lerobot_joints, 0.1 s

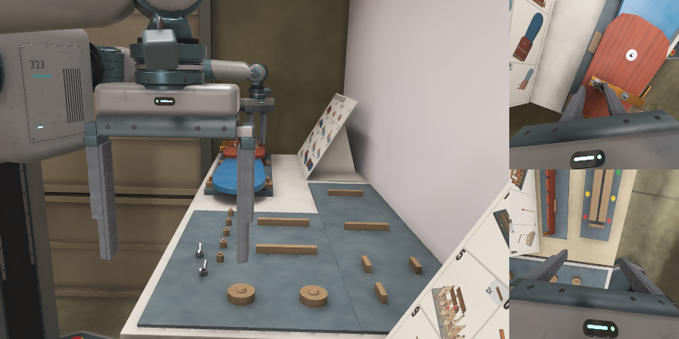R joints 100 55 -92 88 -85 96 -73, 641 -419 177, 0 0 -100, -96 -28 0, 128. L joints 86 99 -89 93 90 -87 -46, 372 735 78, 0 0 -100, -65 -76 0, 43. Torso joints 642. Base. Camera 837 -776 360, -29 93 -24, 95 30 2
{"right_j1.pos": 99.9, "right_j2.pos": 55.1, "right_j3.pos": -92.0, "right_j4.pos": 87.6, "right_j5.pos": -84.8, "right_j6.pos": 96.1, "right_j7.pos": -73.3, "right_grip.pos": 100, "left_j1.pos": 85.8, "left_j2.pos": 98.6, "left_j3.pos": -88.6, "left_j4.pos": 92.8, "left_j5.pos": 90.5, "left_j6.pos": -87.1, "left_j7.pos": -46.2, "left_grip.pos": 34, "t1.pos": 641.8, "forward.pos": 0.0, "left.pos": 0.0, "turn_left.pos": 0.0}

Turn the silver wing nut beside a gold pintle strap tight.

{"right_j1.pos": 99.9, "right_j2.pos": 55.0, "right_j3.pos": -92.0, "right_j4.pos": 87.4, "right_j5.pos": -84.8, "right_j6.pos": 96.1, "right_j7.pos": -73.4, "right_grip.pos": 100, "left_j1.pos": 85.4, "left_j2.pos": 97.6, "left_j3.pos": -88.2, "left_j4.pos": 87.1, "left_j5.pos": 90.7, "left_j6.pos": -87.2, "left_j7.pos": -47.3, "left_grip.pos": 34, "t1.pos": 641.8, "forward.pos": -0.1, "left.pos": 0.1, "turn_left.pos": 0.0}
